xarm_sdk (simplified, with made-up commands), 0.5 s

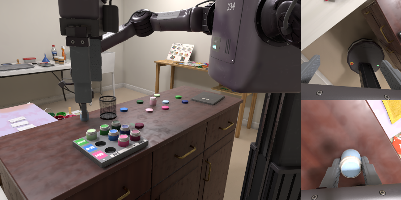R 593 -378 34, 1 0 -100, 17 -99 0, 37. L 450 244 342, 0 0 -100, 0 -100 0, 110. Base. Camera 392 587 429, -10 -94 -32, -99 10 3
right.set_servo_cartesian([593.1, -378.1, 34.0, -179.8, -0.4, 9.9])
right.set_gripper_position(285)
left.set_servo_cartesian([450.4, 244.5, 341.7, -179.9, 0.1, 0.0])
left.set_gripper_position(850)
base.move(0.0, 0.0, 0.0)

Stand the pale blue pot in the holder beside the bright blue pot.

right.set_servo_cartesian([591.9, -376.2, 33.9, -179.7, -0.2, 10.0])
right.set_gripper_position(1)
left.set_servo_cartesian([450.2, 244.3, 341.9, -180.0, 0.1, 0.0])
base.move(0.0, 0.1, 0.0)
